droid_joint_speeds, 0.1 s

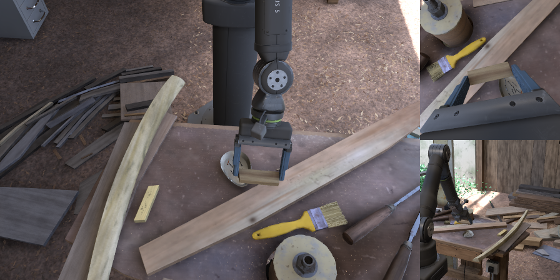R joints -10 50 97 -92 8 -81, 631 78 78, 56 -3 -83, 0 -100 4, 94. Camera 1040 13 795, -56 -6 -82, -9 100 -1

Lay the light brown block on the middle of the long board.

[-0.04, -0.01, 0.02, 0.04, -0.57, -0.44, 0.23]
